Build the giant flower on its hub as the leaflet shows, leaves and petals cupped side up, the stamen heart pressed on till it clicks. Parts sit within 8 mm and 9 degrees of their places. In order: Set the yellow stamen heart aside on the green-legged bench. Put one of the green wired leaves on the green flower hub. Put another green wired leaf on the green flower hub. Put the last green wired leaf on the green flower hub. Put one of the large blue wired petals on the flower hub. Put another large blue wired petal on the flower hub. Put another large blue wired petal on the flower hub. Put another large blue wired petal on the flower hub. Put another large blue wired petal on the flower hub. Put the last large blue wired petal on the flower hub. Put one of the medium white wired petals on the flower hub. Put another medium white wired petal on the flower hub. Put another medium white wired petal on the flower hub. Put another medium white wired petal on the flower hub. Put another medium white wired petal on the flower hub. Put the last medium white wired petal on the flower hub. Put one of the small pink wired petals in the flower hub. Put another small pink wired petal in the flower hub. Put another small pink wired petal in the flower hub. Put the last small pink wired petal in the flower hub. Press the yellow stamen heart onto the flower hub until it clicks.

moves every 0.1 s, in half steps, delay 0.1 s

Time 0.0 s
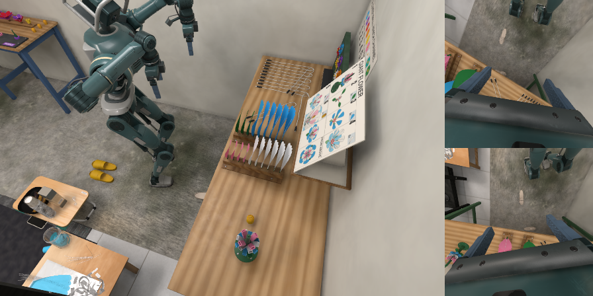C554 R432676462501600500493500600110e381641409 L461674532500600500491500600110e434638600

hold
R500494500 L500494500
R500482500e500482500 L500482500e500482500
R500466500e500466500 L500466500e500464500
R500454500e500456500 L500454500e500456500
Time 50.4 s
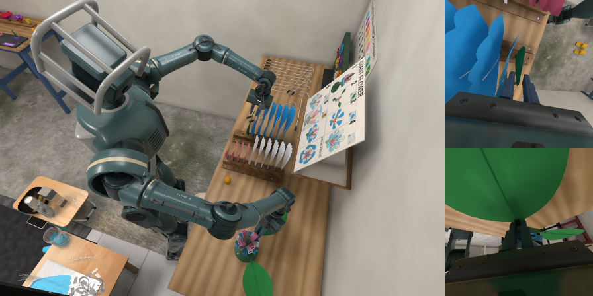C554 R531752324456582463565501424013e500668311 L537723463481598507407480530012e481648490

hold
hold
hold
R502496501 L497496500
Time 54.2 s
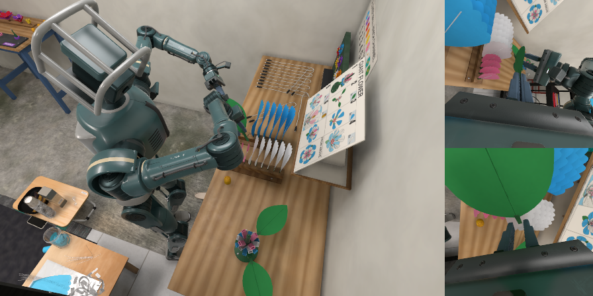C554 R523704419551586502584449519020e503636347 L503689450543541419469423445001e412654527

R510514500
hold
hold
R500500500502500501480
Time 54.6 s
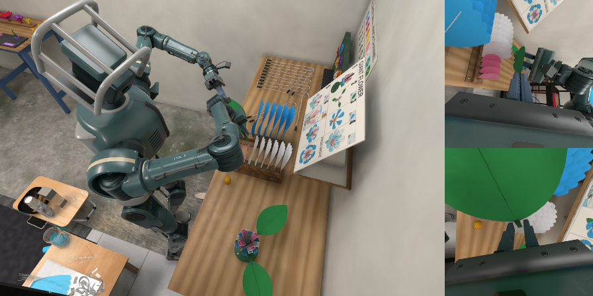C554 R525707419551586502584449519020e503637347 L503689450543541419469423444001e412654527

hold
hold
hold
hold
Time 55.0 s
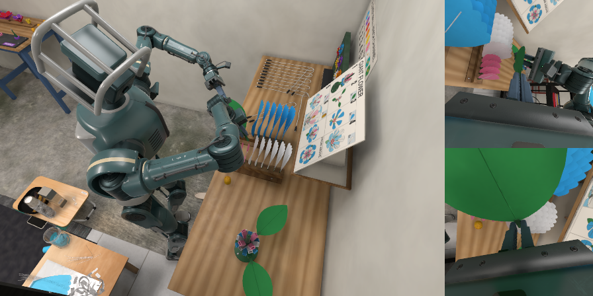C554 R525707419551586503584450518009e503638346 L503689450543541419469423444001e412654527

hold
B500500497
B499500489
B498501477
B497501465
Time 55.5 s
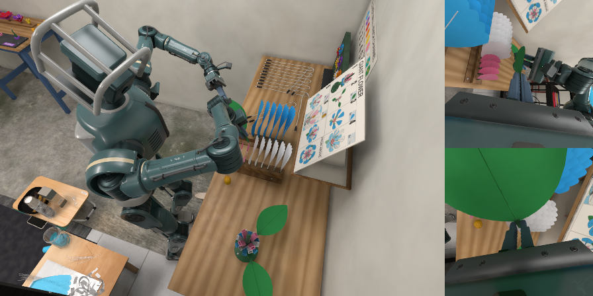C554 R525707415551586501585450516009e501638343 L505689447540541418467423446001e416654527

B497501454
R500500500 B496501445
B495502437
B495502431
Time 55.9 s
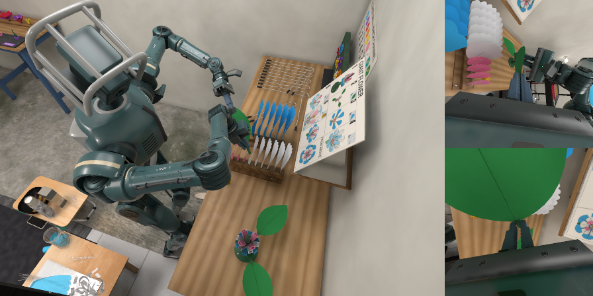C554 R526707396550586493586450501009e491638329 L511689431526541413459423452001e437654524

L498500499 B495502427
B494502425
B494502425
B495502427
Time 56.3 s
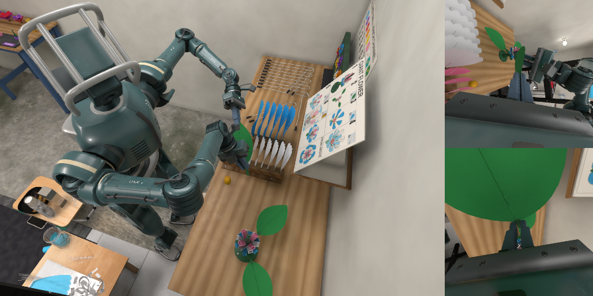C554 R521707370547586481584450482009e472638313 L515689408505541409449423462001e464654515

B495502431
B495502436
B496502444
B497501453
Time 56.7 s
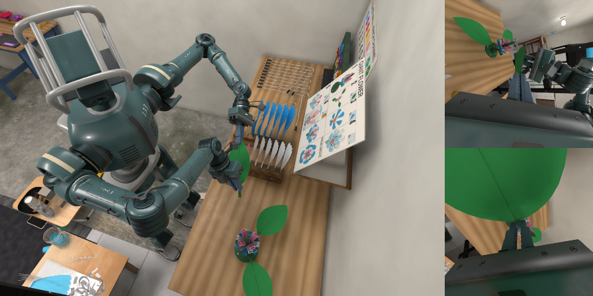C554 R513707349543586472579450465009e453638303 L514689387487541410443423473001e485654502

B497501463
B498501475
B499500487
hold
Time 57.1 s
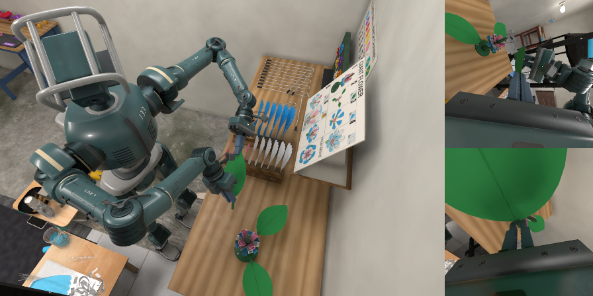C554 R508707341540586469576450459009e445638300 L512689379480541411440423478001e494654496

hold
hold
hold
hold
R500500500 L500500500500500500516
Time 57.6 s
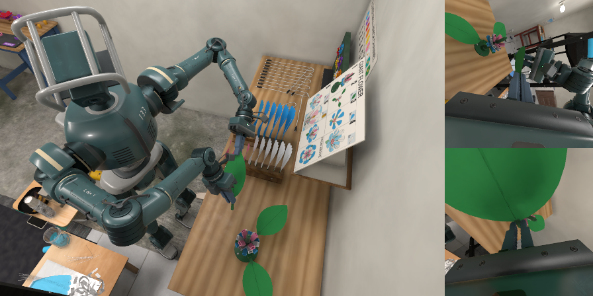C554 R508707341540586469576450459009e445638300 L512689379480541411440423478001e493654496

hold
hold
hold
L502500501
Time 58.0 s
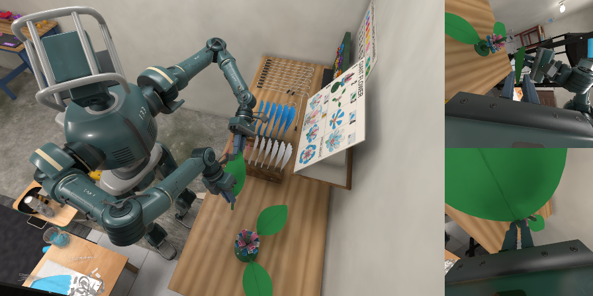C554 R508707341540586469576450459009e445638300 L512689379480541411440423478017e493654496

L503496510
L504490521
L505486529
L509484537
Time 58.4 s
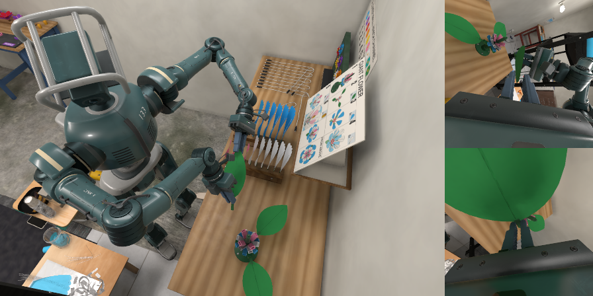C554 R508707341540586469576450459009e445638300 L513687383480541411440423478017e490654498

R500504497499494502500 L515486552502502497500
R496510495498488506500 L524490567505506491500
R493518490494478511500 L537504584508514483500
R489526484492466514500 L550520596513522477500
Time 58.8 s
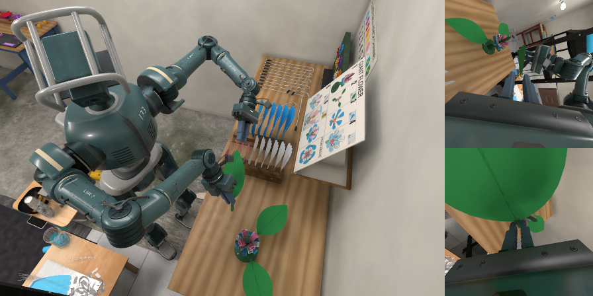C554 R507709339539587470582452468009e444638298 L519685397478545414434428479017e483655503

R489534479491456518500 L555530605515524474500
R487542475488448519500 L554534610518524471500
R485548473484440518500 L553532611518524471500e500506497
R482554474482436517500 L552530613518526473500e505506496
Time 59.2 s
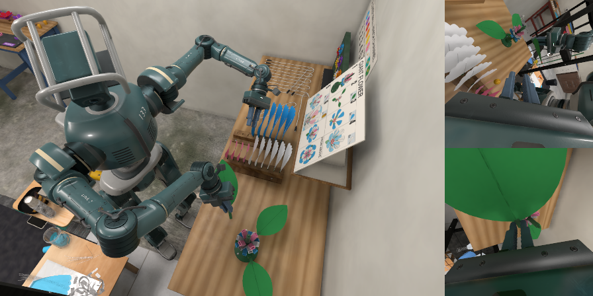C554 R504718334537590477593463506009e441640293 L531692421475560424417446485017e481655504

R484560472480434513500 L551528615518524473500e508500496
R485564471478432509500 L548526618519524472500e508498496
R487564475475432506500 L545526618520526475500e510498493
R487566477472432504500 L543528619518526476500
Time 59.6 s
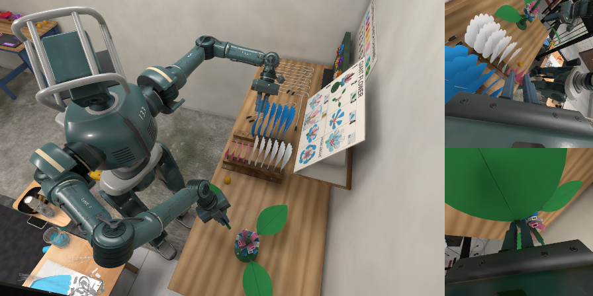C554 R501732328541589481579476557009e438644290 L542697447475574437406465496017e483655503

R487568480470434500500 L537534612519526479500
R489566481468440496500e498546493 L532536603518524483500
R494556485472452494500e493554487 L523534581516520489500
R500544487476464495500e490552490 L515532557513516493500
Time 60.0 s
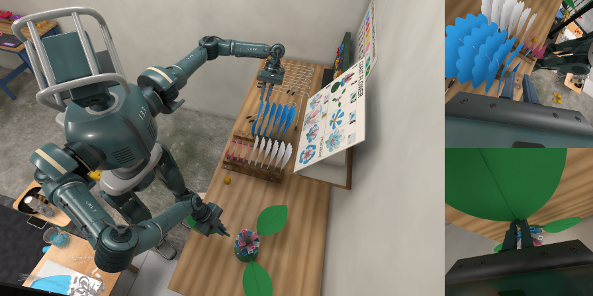C554 R499746324551584481545493589009e437653288 L549704469475584451403477509017e487655501

R507530490484476495500e495538496 L507528530509512495500
R513518493491488495500 L502522514
R511506496 L501512506
R504500498 L500504500501500498500
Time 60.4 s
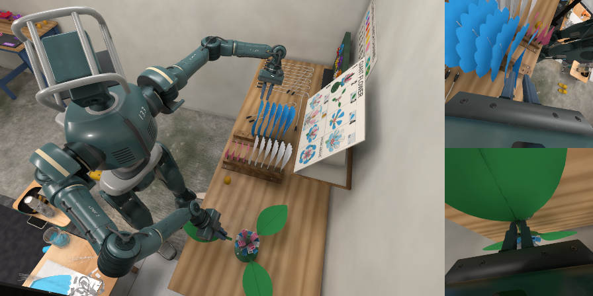C554 R501751322555581480534500594009e437658288 L549709474475586455403479514017e488655500

hold
L500500500
hold
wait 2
R500500500499500502500 L500502497
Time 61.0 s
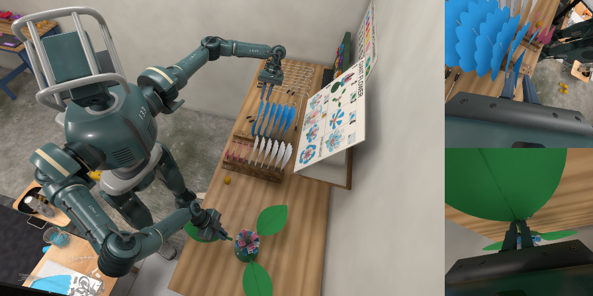C554 R501751322555581480534500594009e437658287 L549709474475586456403479514017e488655500

R503500500496500502500 L501504496502502501500
R506502499496500502500 L501508496
R508502499 L499510494
R510502497 L496508495
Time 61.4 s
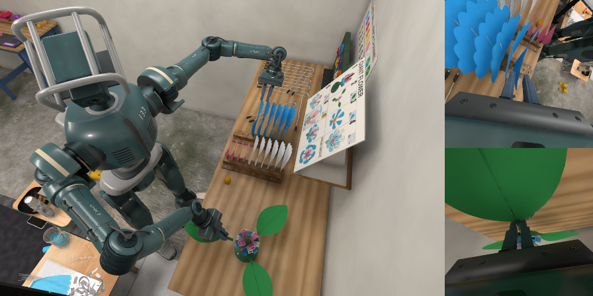C554 R502751322554581478534503594009e438657289 L549711472474586457403479514017e488655500

R511500496 L498508496
R510500497 L498510496
R510502497 L498510496
R510502497 L498508496
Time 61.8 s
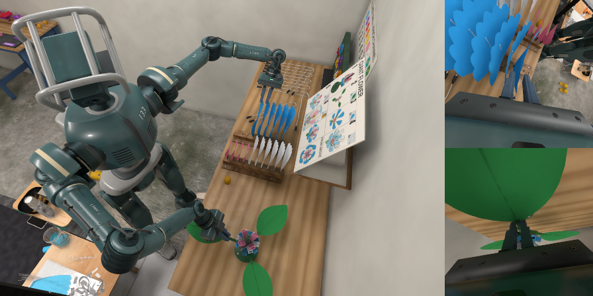C554 R504751321554581478534503594009e439658289 L549713471475586457403479514017e488655500

R510502497e498506499 L496508495
R510500497e495516496 L496510495
R511500496e495516496 L496510495
R511502496e495512496 L498510496
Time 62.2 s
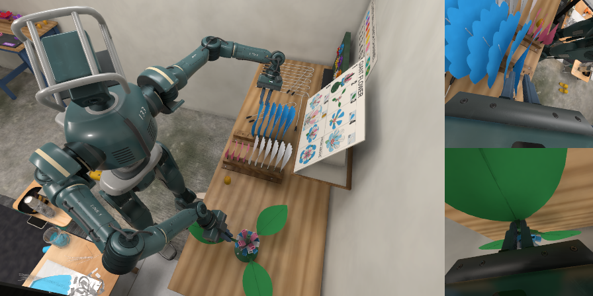C554 R506752320554581478534503594009e438660289 L548715470474586457403479514017e488655500

R510502497 L498510496
R508502496 L498508496
R510502497 L496508495
R510502497 L498508496
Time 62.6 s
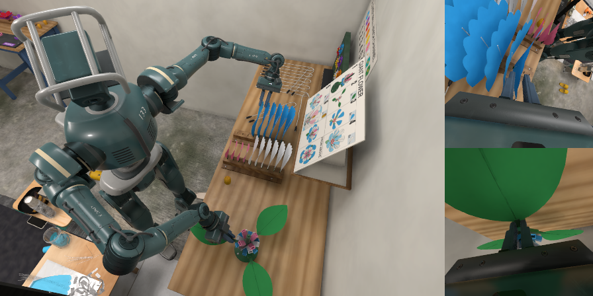C554 R509752319554581478534503594009e438661289 L547717469474586457403479514017e488655500

R508500496
R508500496 L500500500
R510500497
R508502499
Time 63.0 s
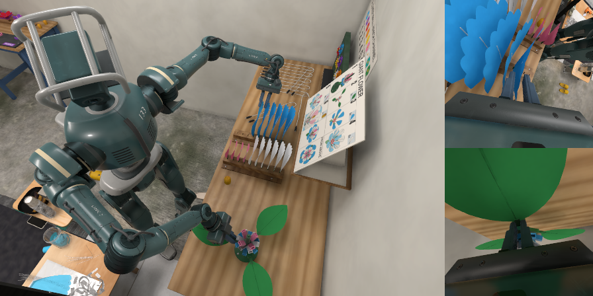C554 R510752318554581478534503594009e439661290 L547717469475586457403479514017e488655500

hold
R503500500
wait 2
R503500500500500500510 L500500500500500500483
R503500500500500500507
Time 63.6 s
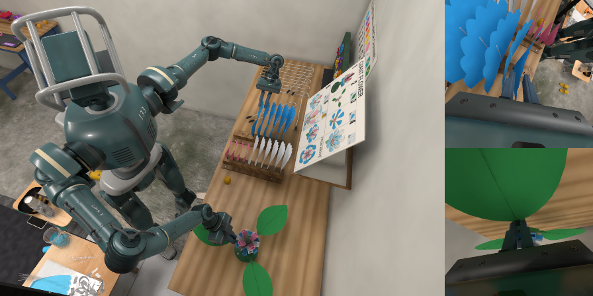C554 R511752318554582478534503594009e439661290 L547717469475586457403479514017e488655500

hold
hold
hold
hold
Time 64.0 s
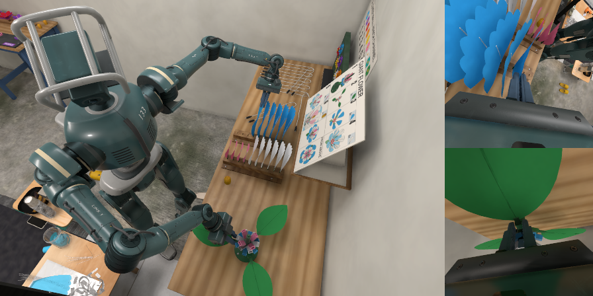C554 R511752318554581478534503594016e439661290 L547717469475586456403479515002e487655500

R500500500 L500496500
R497494500 L499486502
R493484502 L496472502500500497500
R488476503 L493466502498500496500
R485464503502504501500 L492462501
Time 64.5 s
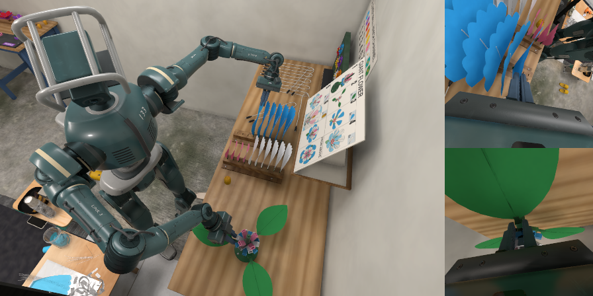C554 R510750319554582478534503594016e438659289 L547713469476587456403480515002e485655502

R484452501504510501500 L490454500498498499500
R486442499510520503500 L485440486496494502500
R485432493516532505500 L481420465488488509500e489508504
R490428490519540505504 L483410444483482515500
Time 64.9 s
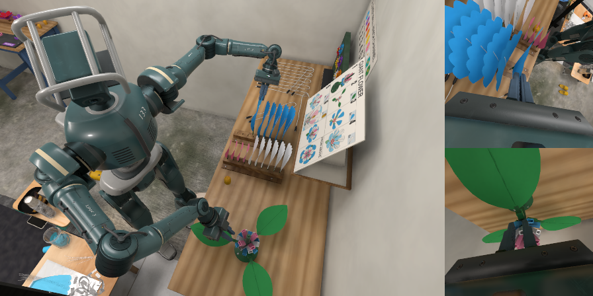C554 R506738319550584477545497589016e435651286 L544701467477585453403480511002e481655504

R494430488519544505500 L485414428481476518500
R497430490519546505500 L487426419483474519500
R499430492518548503500 L488442420484476518500
R499432494514548501500 L491458417485476516500
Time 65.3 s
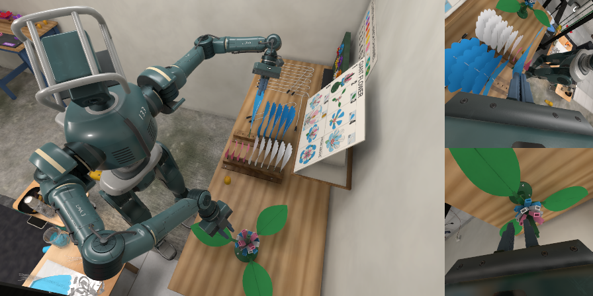C554 R505722317540588475572487568020e433643284 L541683451476575439405468497002e482655504

R501434496514548498500 L492470405484474518500
R502436497512550497500e503470510 L491478397485472519500
R505440496512550497500e506468515 L492488395487472517500
R509442502511548496500 L491494390487470517500
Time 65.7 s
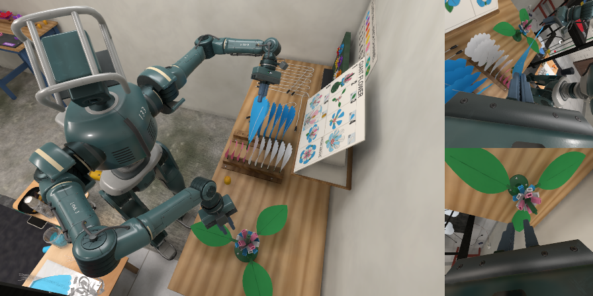C554 R505707316531591472592479534020e433637286 L538677430480565427413454483002e482655503

R510446503510548497500 L489498380484468521500
R514450505509550495500 L487500376483468522500
R518454506508550493500 L485500378483468525500
R520456510506548492500 L485500382480468525500
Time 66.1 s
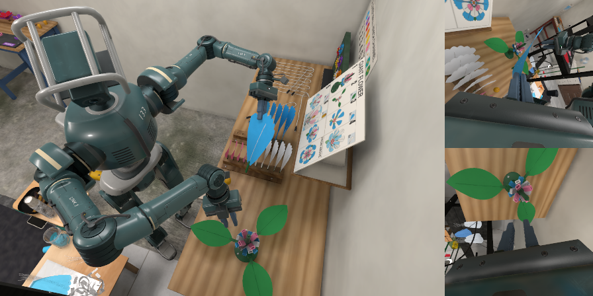C554 R507696317523592469597474496020e436633291 L535676404489553416427438470002e487654501

R523460513506548489500 L484502387478470526500
R525466514506546489500 L484502392478472526500
R525474514506542489500 L485500398479474524500
R523482510503536490500 L485500411479478521500
